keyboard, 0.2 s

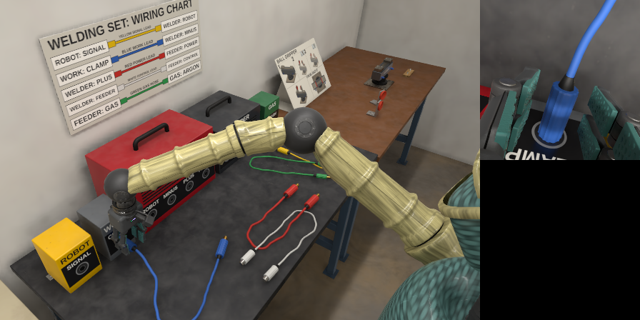R -328 847 736, -10 99 7, -60 -1 -80, 50. Base. Camera 932, 0 60 80, 100 0 0

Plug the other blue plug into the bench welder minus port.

> d28 r17 s1 e6 x1
